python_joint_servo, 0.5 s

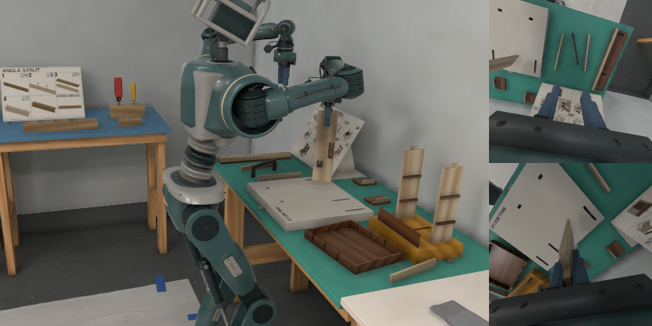R joints 101 2 -92 76 -78 91 -73, 459 60 289, 0 0 -100, 55 83 0, 9. L joints 141 63 -121 105 -65 100 -142, 400 330 394, 0 1 -100, 0 100 1, 36. Torso joints 412. Base. Camera -489 -1543 744, 35 88 -32, 93 -35 3
right.servo_j([1.769, 0.040, -1.608, 1.323, -1.369, 1.593, -1.278])
right.gripper.move(0.009)
left.servo_j([2.465, 1.092, -2.114, 1.831, -1.139, 1.743, -2.476])
left.gripper.move(0.036)
torso.move(0.412)
base.move(0.000, 0.000, 0.000)

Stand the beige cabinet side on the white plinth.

right.servo_j([1.732, -0.285, -1.594, 0.877, -1.409, 1.618, -1.913])
right.gripper.move(0.000)
left.servo_j([2.465, 1.092, -2.114, 1.832, -1.138, 1.743, -2.475])
